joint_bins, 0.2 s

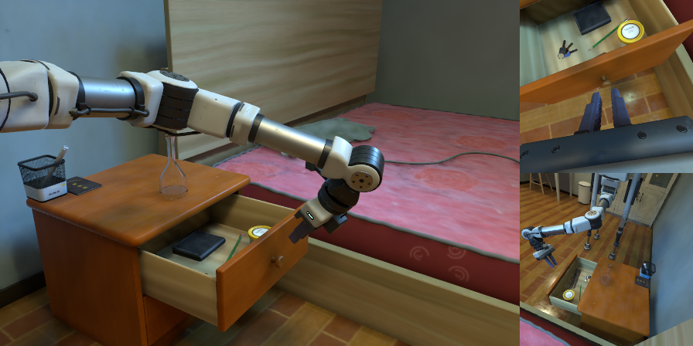R joints -12 81 106 75 113 105 -151, 779 -125 345, 6 60 -80, 100 -9 0, 16. Torso joints 222. Camera 59 -550 791, 76 55 -35, 59 -81 0

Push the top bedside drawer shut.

138 114 129 101 127 122 119 38 128
